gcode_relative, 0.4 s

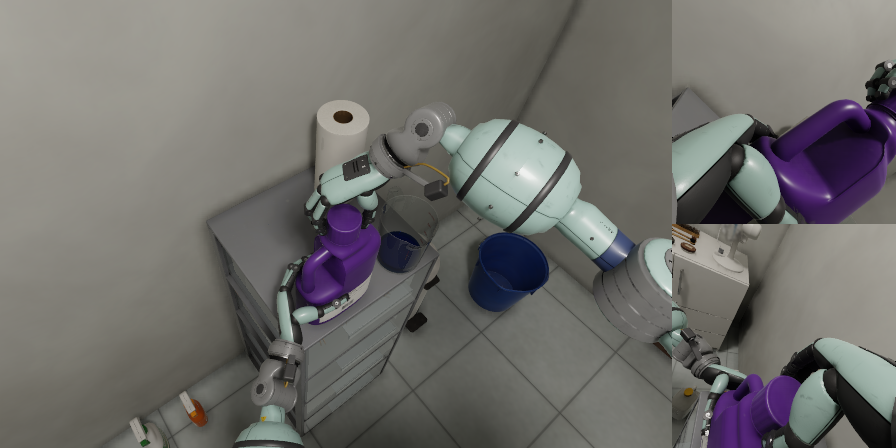R 517 269 269, 2 0 -100, -23 97 0, 51, tips 15 10 124, 24 77 125, 6 76 125, -10 40 66. L 503 285 104, 72 -68 10, -67 -73 -14, 83, tips 16 3 125, 22 -96 125, 5 -94 126, -12 -93 122. Camera 102 260 838, 59 2 -81, 13 -99 6

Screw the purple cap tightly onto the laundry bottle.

T1 G91 G1 X1.0 Y0.0 Z0.5 A0.2 B-0.3 C-9.0 S33.8
T1 M100 (thumb) 2.9 20.3 -11.2
T1 M100 (index) -1.9 -15.2 -4.5
T1 M100 (middle) -0.9 -15.1 -5.8
T1 M100 (ring) 0.0 0.1 -2.1
T2 G91 G1 X0.0 Y0.0 Z0.0 A0.0 B0.0 C0.0 S68.5
